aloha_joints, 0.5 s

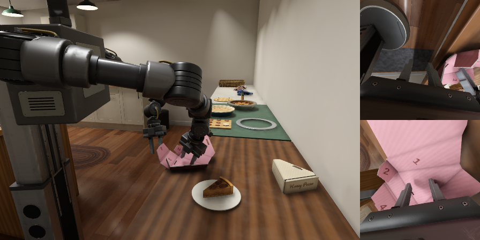R joints 81 -3 -117 72 -43 17 121, 471 85 887, -22 38 -90, 70 -58 -42, 44. L joints 54 51 -91 131 -51 -31 39, 327 177 890, 9 -43 -90, 92 -30 23, 36. Torso joints 846. Base. Camera 404 -761 1320, 4 96 -28, 100 -5 -2
[0.946, 0.894, -1.590, 2.280, -0.889, -0.546, 0.680, 0.32, 1.405, -0.055, -2.036, 1.249, -0.754, 0.292, 2.108, 0.40, 0.846, 0.000, 0.000, 0.000]

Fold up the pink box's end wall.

[1.040, 1.010, -1.599, 2.227, -0.948, -0.320, 0.658, 0.32, 1.398, -0.057, -2.037, 1.241, -0.751, 0.302, 2.105, 0.40, 0.845, 0.000, 0.000, 0.000]
